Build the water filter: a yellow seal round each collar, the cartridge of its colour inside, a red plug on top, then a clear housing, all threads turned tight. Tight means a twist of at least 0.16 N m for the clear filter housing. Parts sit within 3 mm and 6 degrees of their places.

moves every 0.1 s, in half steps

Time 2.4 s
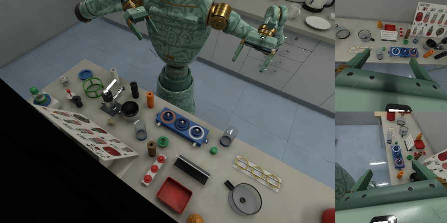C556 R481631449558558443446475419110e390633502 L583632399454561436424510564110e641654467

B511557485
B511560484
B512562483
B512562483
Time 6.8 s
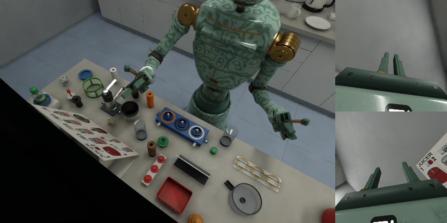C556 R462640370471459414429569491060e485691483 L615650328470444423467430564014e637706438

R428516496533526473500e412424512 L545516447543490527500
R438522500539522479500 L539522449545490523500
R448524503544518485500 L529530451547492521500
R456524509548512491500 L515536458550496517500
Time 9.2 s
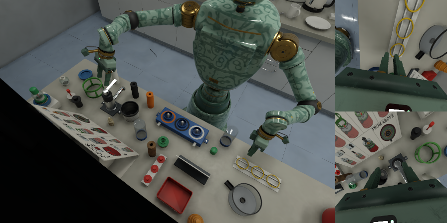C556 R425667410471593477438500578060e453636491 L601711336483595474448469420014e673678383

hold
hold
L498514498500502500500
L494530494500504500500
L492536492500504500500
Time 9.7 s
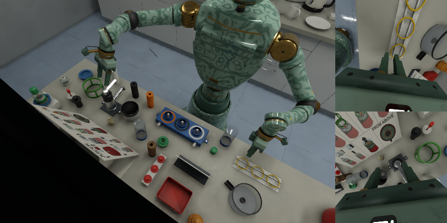C556 R425667410471593477438500578060e453636491 L601713336483595474447469421014e672679384

L492536490500504500500
L494532492
L496528494
L498522494
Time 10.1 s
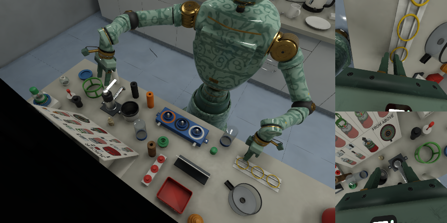C556 R425667410471593477438500578060e453636491 L599721334482595475445469422014e669682386

L498516494
L498508498
hold
hold
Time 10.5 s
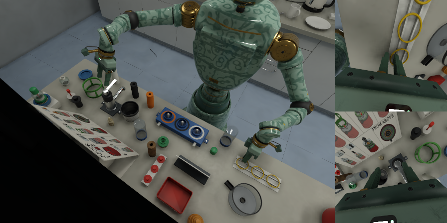C556 R425667410471593477438500578060e453636491 L599724333482595475445469422014e668683386

L500500500500500500486
hold
hold
hold
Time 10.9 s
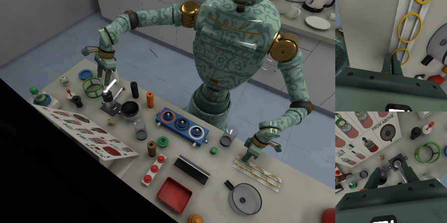C556 R425667410471593477438500578060e453636491 L599724333482595475445469422004e668683386

hold
hold
L498474498
L490446496500504500500e491488476
L472426491500508500500e475484461
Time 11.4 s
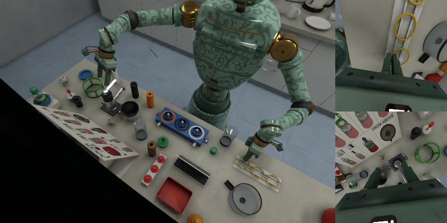C556 R425667410471593477438500578060e453636491 L598718333482595475444469423004e668682384

L456420487500508500500e461478449
L444416488500510500500e450472441
L436416494500510502500e442470444
L428424506500510502500e437470448
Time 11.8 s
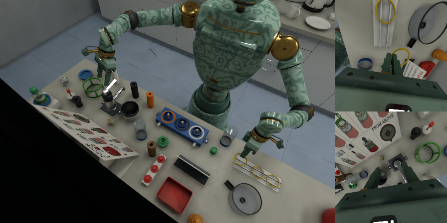C556 R425667410471593477438500578060e453636491 L586701330480595476439469427004e658676372

L421434520502512500500e433472454
L417452536502512500500e431478464
L413466550500510500500e431484474
L416482562500510502500e434494486
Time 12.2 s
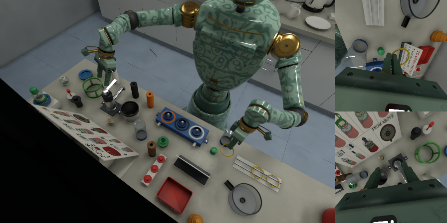C556 R425667410471593477438500578060e453636491 L569690337479595478434469432004e643671364

L420494568500512502500e436502494
L424504574502512500500e434508502
L426510574502512500500
L426514576500510502500
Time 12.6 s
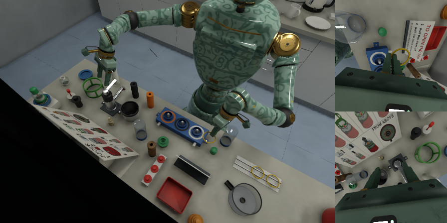C556 R425667410471593477438500578060e453636491 L552690352477595480428469438004e628672364

L428516576500510502500e433516520
L428518578502512500500e431518526
L430520576502512500500e431516530
L428520576500512500500e431516536
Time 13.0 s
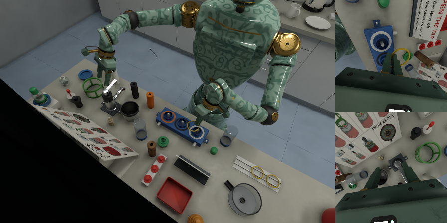C556 R425667410471593477438500578060e453636491 L536694368476595482423470444004e614675369

L428520576500512502500e431516542
L430522574500512502500e435516546
L432524572500510502500e439514548
L436526566500510500500e445510548
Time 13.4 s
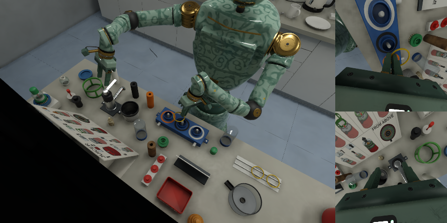C556 R425667410471593477438500578060e453636491 L521699384474595484419469450004e599678378

L444528558500510500500
L459530543500510502500
L473528529
L486518512500504502500
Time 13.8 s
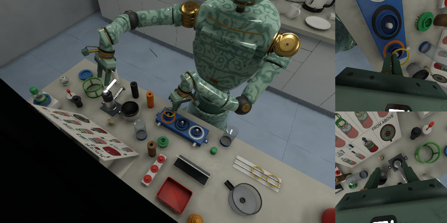C556 R425667410471593477438500578060e453636491 L511706393473595485416469456004e592680386

hold
L502500500
hold
hold
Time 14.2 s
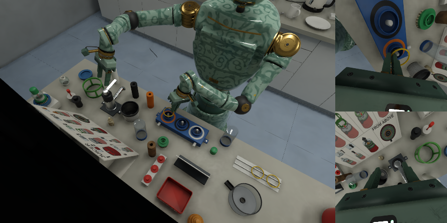C556 R425667410471593477438500578060e453636491 L510706394472595486415469457004e592680386

hold
L500510500
L498520500
L500522500
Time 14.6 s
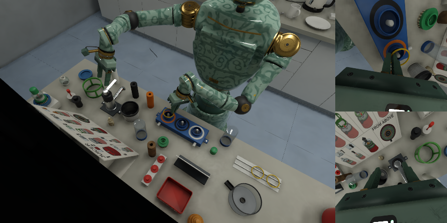C556 R425667410471593477438500578060e453636491 L510709394472595485415469457004e592680386

L500518500
L500514500
L500510500
hold
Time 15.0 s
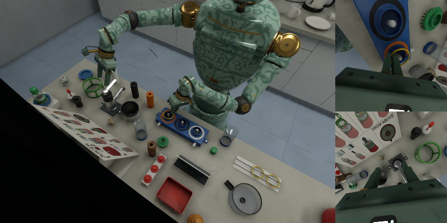C556 R425667410471593477438500578060e453636491 L510712394472595486415469457004e593682387

L502500500500500500510
L502500500500500500508
hold
hold
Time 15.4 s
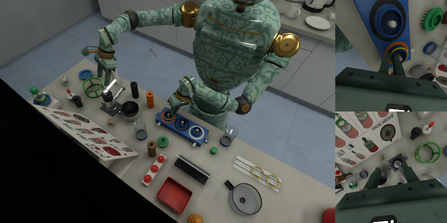C556 R425667410471593477438500578060e453636491 L510712394472595486415469457012e593682387

L500494502502500498500
L500476502508500488500
L500460500513500476500
L496470500515500470500
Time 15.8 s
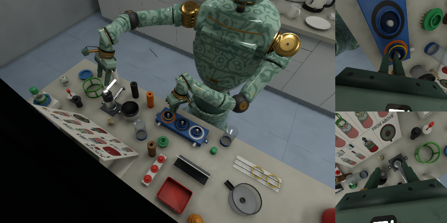C556 R425667410471593477438500578060e453636491 L510707393484598492413482455012e588677387

L490488498515500472524
L482500494513502478500
L476504491510502484534e458456507
L480504491504500492500e472466503
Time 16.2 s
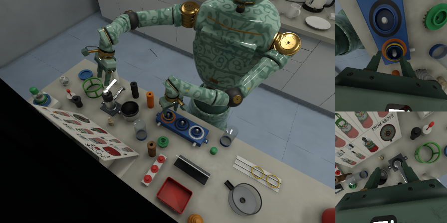C556 R425667410471593477438500578060e453636491 L506707392500600500411500454052e578668388

L486506492
L494512496
L498518500
L500514500
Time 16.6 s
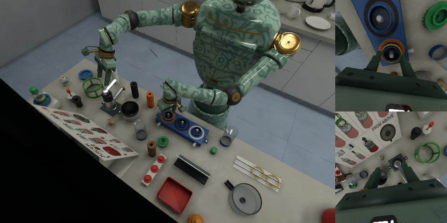C556 R425667410471593477438500578060e453636491 L505710391500600500411500454052e576666389

hold
hold
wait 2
L502504500
L502514498
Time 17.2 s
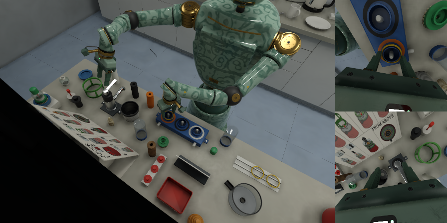C556 R425667410471593477438500578060e453636491 L505711391500600500411500454052e577667389

L502520496
L502524498
L502526498
L502522498
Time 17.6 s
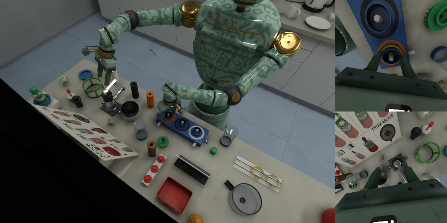C556 R425667410471593476438500578060e453636491 L505714391499600500411499454052e577668390

L502516498
L504518498
L504520498
L504520498
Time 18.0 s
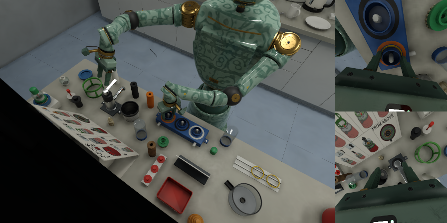C556 R425667410471593477438500578060e453636491 L505715391499600500411499454052e577668390

L502520498
L502522498
L504524498
hold
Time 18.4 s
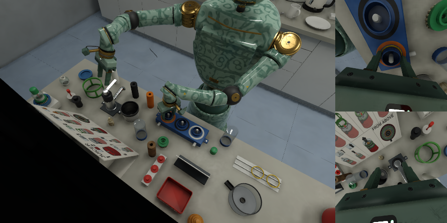C556 R425667410470593476438500578060e453636491 L505715391500600500411500454052e577668391

L504524498
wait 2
L502484498
L506464496
L518448488500496502500
